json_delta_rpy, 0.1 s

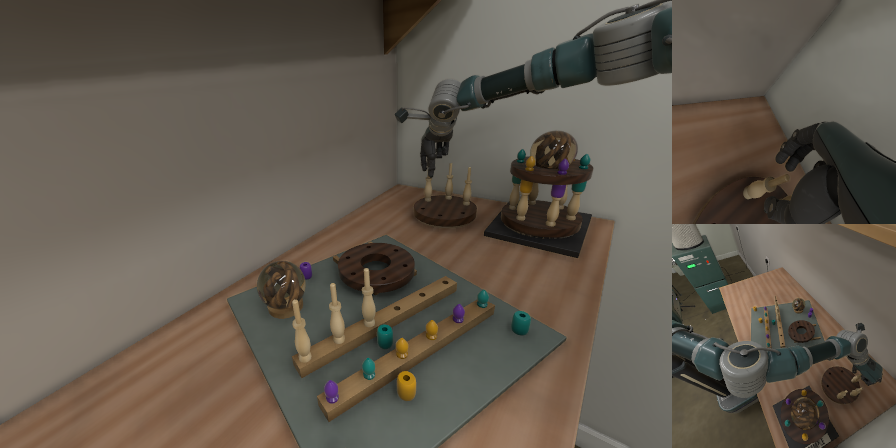R 646 -567 126, 0 0 -100, 53 -85 0, 38, tips 15 21 124, 24 75 124, 6 74 125, -10 41 63, -21 39 59. Base. Camera 300 300 421, 57 -70 -44, -80 -60 -9

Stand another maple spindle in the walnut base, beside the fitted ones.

{"arm": {"position": {"x": -0.2, "y": 2.7, "z": 12.7}, "grip": 0.40, "index": {"index_x": 0.0, "index_y": -1.3, "index_z": 0.9}}, "base": {"forward": 0.1, "left": -0.1, "turn_left": 0.0}}
